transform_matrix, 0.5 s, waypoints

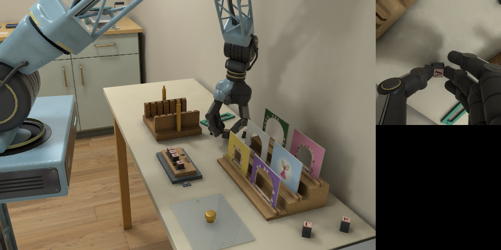R 633 303 848, -8 5 -100, -83 55 10, 13, tips 0 -19 177, 30 24 178, 0 17 179, -30 24 178. Camera 274 -733 1378, 19 88 -43, 98 -21 1
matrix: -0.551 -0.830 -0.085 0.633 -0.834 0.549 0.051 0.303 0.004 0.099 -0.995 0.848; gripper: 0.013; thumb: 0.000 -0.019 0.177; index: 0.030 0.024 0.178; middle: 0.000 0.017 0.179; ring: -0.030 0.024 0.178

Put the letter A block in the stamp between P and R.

matrix: -0.870 -0.490 -0.050 0.594 -0.493 0.868 0.069 0.272 0.010 0.084 -0.996 0.909; gripper: 0.000; thumb: 0.000 -0.010 0.173; index: 0.030 0.025 0.179; middle: 0.000 0.002 0.174; ring: -0.030 0.024 0.179
